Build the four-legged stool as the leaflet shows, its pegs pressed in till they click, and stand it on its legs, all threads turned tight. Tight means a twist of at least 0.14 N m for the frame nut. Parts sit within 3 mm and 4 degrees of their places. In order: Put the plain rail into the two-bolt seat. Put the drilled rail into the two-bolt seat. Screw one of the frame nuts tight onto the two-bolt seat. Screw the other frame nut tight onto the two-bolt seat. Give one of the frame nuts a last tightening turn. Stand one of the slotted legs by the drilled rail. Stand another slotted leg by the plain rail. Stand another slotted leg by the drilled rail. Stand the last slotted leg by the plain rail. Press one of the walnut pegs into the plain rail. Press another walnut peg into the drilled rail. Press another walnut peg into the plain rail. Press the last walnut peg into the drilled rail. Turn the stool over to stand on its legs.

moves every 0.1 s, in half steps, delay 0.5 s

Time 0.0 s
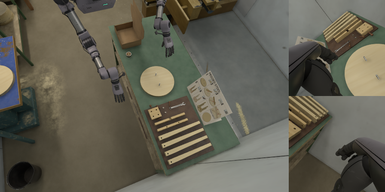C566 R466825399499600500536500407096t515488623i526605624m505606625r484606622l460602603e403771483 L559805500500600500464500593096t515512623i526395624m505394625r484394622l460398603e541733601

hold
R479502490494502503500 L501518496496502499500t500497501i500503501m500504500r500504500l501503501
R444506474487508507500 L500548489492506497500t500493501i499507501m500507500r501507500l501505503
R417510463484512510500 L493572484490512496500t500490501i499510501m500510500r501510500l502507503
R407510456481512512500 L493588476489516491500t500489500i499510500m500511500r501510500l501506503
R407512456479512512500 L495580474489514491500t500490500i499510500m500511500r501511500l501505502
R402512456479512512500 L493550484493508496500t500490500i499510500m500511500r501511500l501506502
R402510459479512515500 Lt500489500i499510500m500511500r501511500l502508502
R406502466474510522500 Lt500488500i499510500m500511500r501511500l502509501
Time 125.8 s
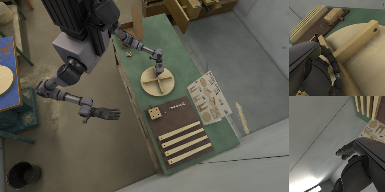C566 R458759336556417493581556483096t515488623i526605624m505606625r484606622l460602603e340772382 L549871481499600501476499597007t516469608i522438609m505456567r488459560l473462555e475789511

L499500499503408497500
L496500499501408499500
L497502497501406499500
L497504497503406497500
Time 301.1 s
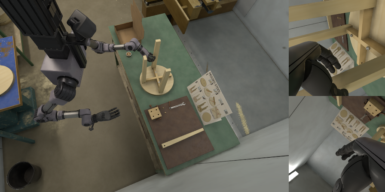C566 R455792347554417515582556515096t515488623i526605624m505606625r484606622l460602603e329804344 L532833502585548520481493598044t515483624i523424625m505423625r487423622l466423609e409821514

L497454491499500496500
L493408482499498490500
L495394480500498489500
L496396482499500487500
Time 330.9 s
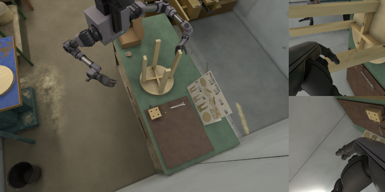C566 R441792413549417472568556453096t515488623i526605624m505606625r484606622l460602603e351804501 L602815501530555422594496534049t515497624i524411626m505457574r489460566l473463560e555771599

L567434546500478500500m500500501r500500501l500500501
L567434549497476500500m500500501r500500501l500500501
L566432550497476500500i500498500
L563432550499476499500
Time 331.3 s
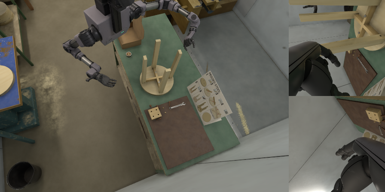C566 R441792413549417472568556453096t515488623i526605624m505606625r484606622l460602603e351804501 L619800510539559429588497547037t515490624i524418626m505457574r489460566l473463560e558761599

L560434550497474497500
L560432556496470496500
L559432557493470496500
L557432559492470494500
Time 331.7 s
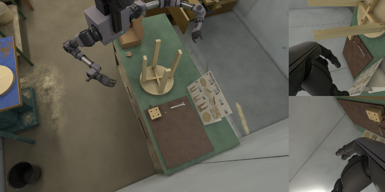C566 R441792413549417472568556453096t515488623i526605624m505606625r484606622l460602603e351804501 L634785521550559437579498561035t515488624i524419626m505456574r489460566l473463560e559756599

L554432556493470493500
L553432557493468493500
L553432560490466493500
L551432562489466491500
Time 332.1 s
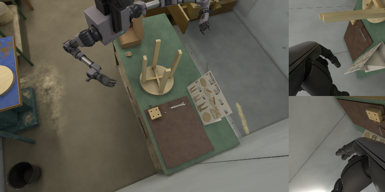C566 R441792413549417472568556453096t515488623i526605624m505606625r484606622l460602603e351804501 L648770533562557446566499575036t515488624i524419626m505456574r489460566l473463560e560753598

L547436557490468490500
L529460533494480494500
L513486510
hold
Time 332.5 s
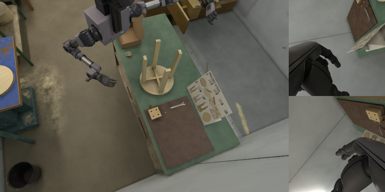C566 R441792413549417472568556453096t515488623i526605624m505606625r484606622l460602603e351804501 L661755547575551459547502588036t515488624i524419626m505456574r489460566l473463560e561752596

hold
B501499500
B502496500
B505491500
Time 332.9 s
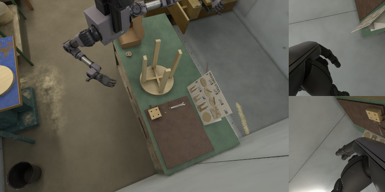C566 R442792413549417472568556453096t515488623i526605624m505606625r484606622l460602603e351804501 L670742559585545472528506596036t515488624i524419626m505456574r489460566l473463560e564751592

L499502499 B509484500
B512477500
B516470500
B519465500
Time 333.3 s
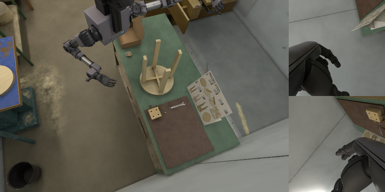C566 R441792413549417472568556453096t515488623i526605624m505606625r484606622l460602603e351804501 L670742559585545473527506596036t515488624i524419626m505456574r489460566l473463560e564751591

B522459500
B524454500
B526450500
B529447501
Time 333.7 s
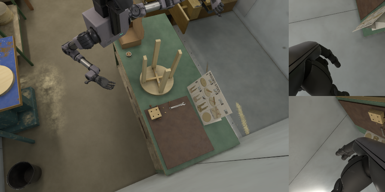C566 R439792406549417472568556453096t515488623i526605624m505606625r484606622l460602603e348804494 L668742552585545473527506596036t515488624i524419626m505456574r489460566l473463560e561751585

B531443501
B531441500
B532439500
B533439500
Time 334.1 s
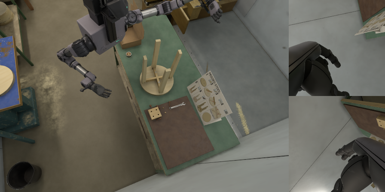C566 R432792387549417472568556453096t515488623i526605624m505606625r484606622l460602603e342804475 L661742533585545473527506596036t515488624i524419626m505456574r489460566l473463560e555751566

B533439500
B533438500
B531441500
B530443500
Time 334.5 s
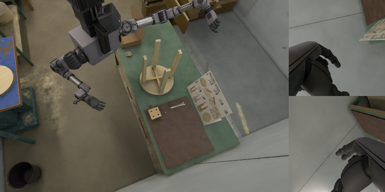C566 R423792361549417472568556453096t515488623i526605624m505606625r484606622l460602603e332804448 L652742506585545473527506596036t515488624i524419626m505456574r489460566l473463560e545751539

B529446501
B527449501
B525452500
B523458500
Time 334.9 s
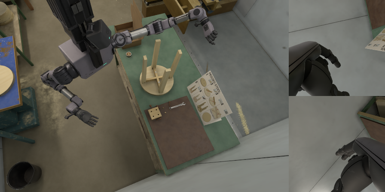C566 R413792331549417472568556453096t515488623i526605624m505606625r484606622l460602603e322804419 L641742477585545473527506596036t515488624i524419626m505456574r489460566l473463560e535751510

B520463500
B517469500
B514474500
B510481500
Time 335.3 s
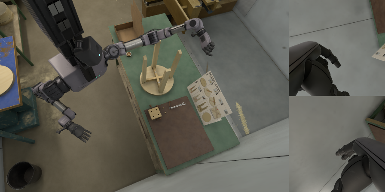C566 R404792305549417472568556453096t515488623i526605624m505606625r484606622l460602603e313804393 L632742451585545473527506596036t515488624i524419626m505456574r489460566l473463560e526751484

B506488500
B503494500
hold
hold
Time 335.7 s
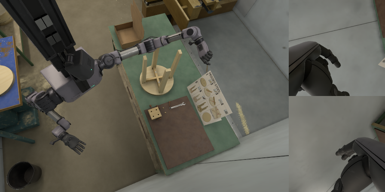C566 R398792287549417473568556453096t515488623i526605624m505606625r484606622l460602603e307804375 L626742433585545473527506596036t515488624i524419626m505456574r489460566l473463560e520751466

L502520470505484523500
L504540441509466544500
L500548425511456548500
L493554424511452545500
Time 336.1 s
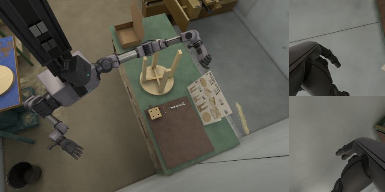C566 R396792281549417473568556453096t515488623i526605624m505606625r484606622l460602603e305804368 L624742427585545473527506596036t515488624i524419626m505456574r489460566l473463560e517751459

L483564425509448538500
L474574427507444533500
L466584430505442528500
L460586436504444521500
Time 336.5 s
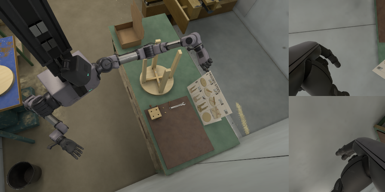C566 R396792281549417472568556453096t515488623i526605624m505606625r484606622l460602603e305804369 L624747421579559485514506599036t515488624i524419626m505456574r489460566l473463560e521755453

L456590443500446514500
L451592450496448510500
L448594455496450507500
L448594458494452506500
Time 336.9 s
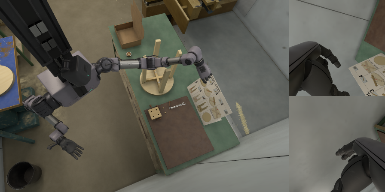C566 R396792281549417472568556453096t515488623i526605624m505606625r484606622l460602603e305805368 L620762406557581516475498597036t515488624i524419626m505456574r489460566l473463560e524767436

L448592461493454504500
L447592465491456503500
L445592467492456500500
L444592468490456498500
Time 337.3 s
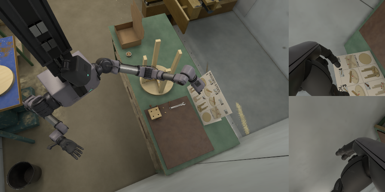C566 R396792281549417472568556453096t515488623i526605624m505606625r484606622l460602603e305805368 L610782394536587535439494579036t515488624i524419626m505456574r489460566l473463560e520783425

L442592469490456498500
L441594471490456498500
L441592471490456498500
L438592471490456498500
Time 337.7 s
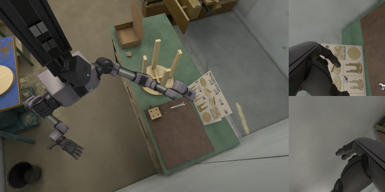C566 R396792281549417472568556453096t515488623i526605624m505606625r484606622l460602603e305804368 L597802386520590540415495553036t515488624i524419626m505456574r489460566l473463560e510799418

L440588472490458496500
L441588474490460496500
L438590474490458496500
L437590472490458496500
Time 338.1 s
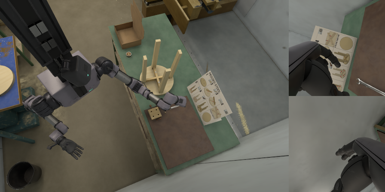C566 R396792281549417472568556453096t515488623i526605624m505606625r484606622l460602603e305804368 L584822379508593537402500522036t515488624i524419626m505456574r489460566l473463560e497812410

L435590474490458496500
L437588475492460494500
L454580481493472496500
L470570487496482499500
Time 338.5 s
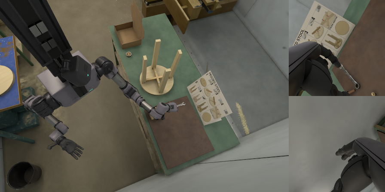C566 R396792281549417472568556453096t515488623i526605624m505606625r484606622l460602603e305804368 L570843373500595530401503489036t515488624i524419626m505456574r489460566l473463560e483820402

L487544496499490499500
L496514499
hold
hold
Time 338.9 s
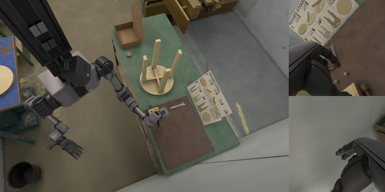C566 R396792281549417472568556453096t515488623i526605624m505606625r484606622l460602603e305804368 L556863367495597522410505458036t515488624i524419626m505456574r489460566l473463560e471824395

L500508497
L500516497499500501500
L500520497
L500522500
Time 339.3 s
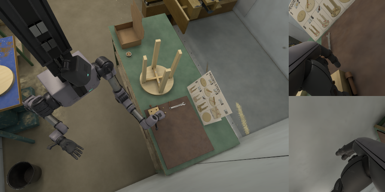C566 R396792281549417472568556453096t515488623i526605624m505606625r484606622l460602603e305804368 L552873365494598520414506450036t515488624i524419626m505456574r489460566l473463560e468824393

L500524500
L500522500
L499518501
L499514501
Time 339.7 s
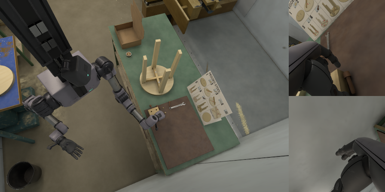C566 R396792281549417472568556453096t515488623i526605624m505606625r484606622l460602603e305804368 L552874364494598520414505450036t515488624i524419626m505456574r489460566l473463560e468824393

L499508501
L499504501
hold
Lt501499500
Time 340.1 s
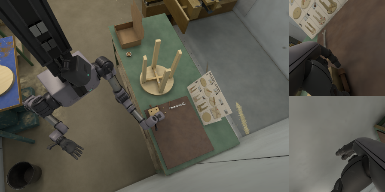C566 R396792281549417472568556453096t515488623i526605624m505606625r484606622l460602603e305804368 L552879364494598520414505450036t515488624i524419626m505456574r489460566l473463560e469824392

Lt501497500i500502500
Lt501494500i500505500
Lt501495500
Li500505500
Li500504500
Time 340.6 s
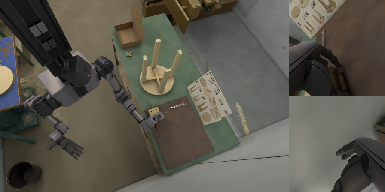C566 R396792281549417472568556453096t515488623i526605624m505606625r484606622l460602603e305804368 L552881365494598519414504450036t514489624i524419626m505456574r489460566l473463560e469824392

hold
Lt501498500
Lt501495500i500504499m500500498r500500498l500499498
Lm500500497r500500497l500500497
Lt501494500m500500497r500500497
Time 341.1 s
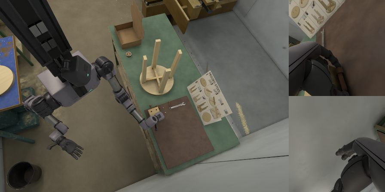C566 R396792281549417472568556453096t515488623i526605624m505606625r484606622l460602603e305804368 L552881364494598519414504450032t514487624i523424626m505456574r489460566l473463560e469824392

Lm500500497r500500497l500500498
Li500503500m500500497
Lr500499498l500499499
L500504503
L503502500
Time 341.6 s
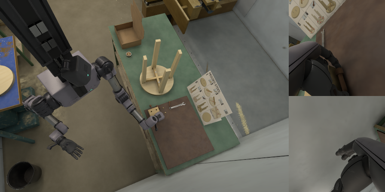C566 R396792281549417472568556453096t515488623i526605624m505606625r484606622l460602603e305804368 L552881364494598519414504450031t514488624i523426625m505456572r489460564l473462557e469824392

L510502499
L517502497
L523500498
L525502498
L525502498
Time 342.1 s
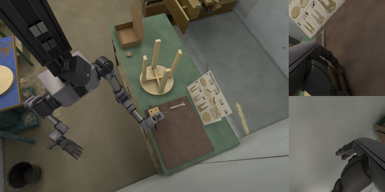C566 R396792281549417472568556453096t515488623i526605624m505606625r484606622l460602603e305804368 L552881364493598519414504450031t514488624i523426626m505456569r488459561l473462556e469824392

L524502499
L521500499
L513500499
hold
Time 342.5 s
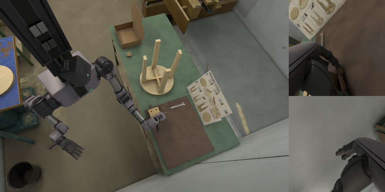C566 R396792281549417472568556453096t515488623i526605624m505606625r484606622l460602603e305804368 L556881364493598519413504450031t513487624i523426626m505456569r488459561l473462556e472822391

hold
hold
L500502500t501497500i500502500
Lt499500500i500501500
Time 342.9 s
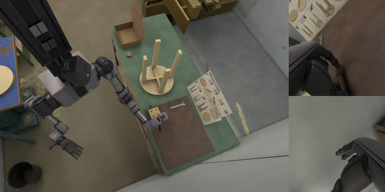C566 R396792281549417472568556453096t515488623i526605624m505606625r484606622l460602603e305804368 L560881363493598520414504450031t514487624i523426626m505456569r488459561l473462556e476820389

Lt500501500i500499500
hold
Lt500502500i500499500
Li500499500
Lt500505500i500497500
Lt501505500
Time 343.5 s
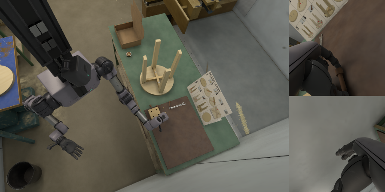C566 R396792281549417472568556453096t515488623i526605624m505606625r484606622l460602603e305804368 L561881363494598519414504450031t513487624i523425626m505456569r488459561l473462556e477820389

Lt501505500
Lt501504500
L500496500
L500486500t501503500
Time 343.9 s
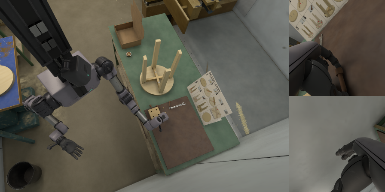C566 R396792281549417472568556453096t515488623i526605624m505606625r484606622l460602603e305804368 L561881363494598519414504450033t513488624i523424626m505456569r488459561l473462556e477820389

L500476500t500499500i500498500m500500502r500500502l500500501
L500470500t500496500m500500504r500501503l500501502
L500474500t501495500i500498500m500500504r500501504l500501503
Lt501496500m500500503r500501503
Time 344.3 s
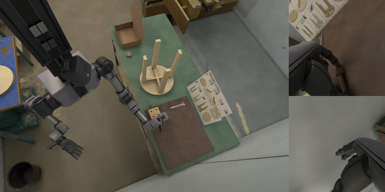C566 R396792281549417472568556453096t515488623i526605624m505606625r484606622l460602603e305804368 L561881363494598519414504450038t514492624i523421626m505456569r488459561l473462556e477820389

Lm500500502l500500502
Lr500500501
hold
L509492497494512506500t500498500i500504500
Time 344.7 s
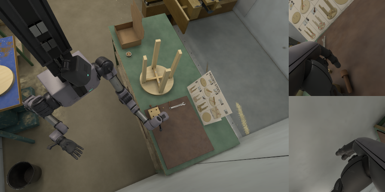C566 R396792281549417472568556453096t515488623i526605624m505606625r484606622l460602603e305804368 L561875363494598519414505450038t514491624i523420626m505456571r489459563l473462557e476820389

L524478490481534512500t500494500i499507500
L533474491474548517500t500491500i499510500
L528480495473552518500t500489500i499505500
L523488500473552518500t500491500i499506500
L521492505473552515500t501500500
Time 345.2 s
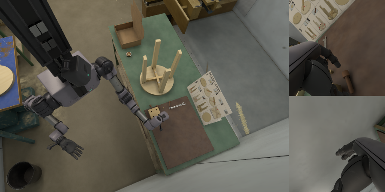C566 R396792281549417472568556453096t515488623i526605624m505606625r484606622l460602603e305804368 L561875363494598520414505450036t515489624i524419626m505456574r489460566l473462559e476820390

L520492506472554514500t500499500i499507499m500500498r500500498l500500498
L517494506472554514500t500499500i500502500m500500501r500500501l500500501
L514494509472552514500i500503499m500500501r500500501l500500501
L513496510470554512500t500496499i500503499m500500499r500500499l500500499
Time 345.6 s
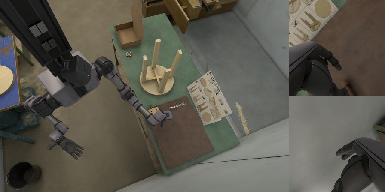C566 R396792281549417472568556453096t515488623i526605624m505606625r484606622l460602603e305804368 L566870361486599506403488480023t515480624i523428626m505456574r489460566l473462559e480821399

L507500513467552509500t500499500i500499500m500500501r500500501l500500499
L498508513466552508500t500499500i500497501m500500501r500500501l500500501
L488522514466548505500m500500501r500500501l500500501
L476538515465546504500
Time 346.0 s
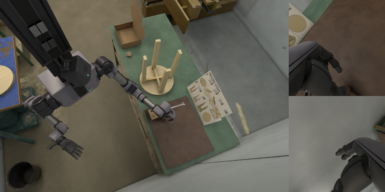C566 R396792281549417473568556453096t515488623i526605624m505606625r484606622l460602603e305804368 L569869361476597495405477523017t515477624i522434625m505456573r489460565l473462558e488819412

L477536514473532501500
L490518507486514500500
hold
hold
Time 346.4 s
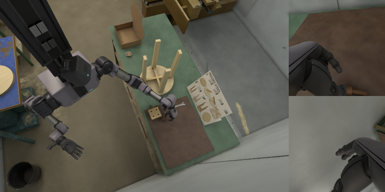C566 R396792281549417472568556453096t515488623i526605624m505606625r484606622l460602603e305804368 L570869363464592485425481563015t515475624i522434625m505457575r489460566l473462559e497812422

hold
hold
hold
L499502501
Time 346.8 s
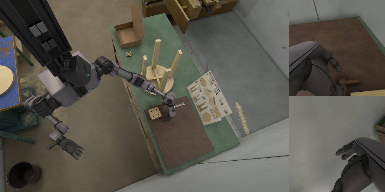C566 R396792281549417472568556453096t515488623i526605624m505606625r484606622l460602603e305804368 L566875365459588478443494582015t515475624i522432626m505456575r489460566l473462559e501809423

hold
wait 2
L499514499
L499528499
L500528497
